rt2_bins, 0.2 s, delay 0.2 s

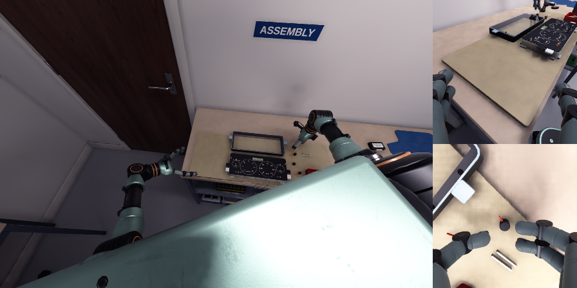R 389 -607 37, 2 -4 -100, 36 -93 5, 28, tips 0 -26 129, 12 20 131, -12 20 130. L 478 -5 78, 15 -89 -42, -99 -16 0, 126, tips 0 75 145, 12 -74 147, -12 -74 147. Base. Head -20 60. Camera 117 -25 828, 47 -17 -87, -34 -94 0

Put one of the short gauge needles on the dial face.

0 128 128 128 128 128 128 218 128 130 128 128 127 128 128 128 128 128 128 128 128 128 128 0 128 128 128 128 128 128 128 128 128 128 128 128 128 128
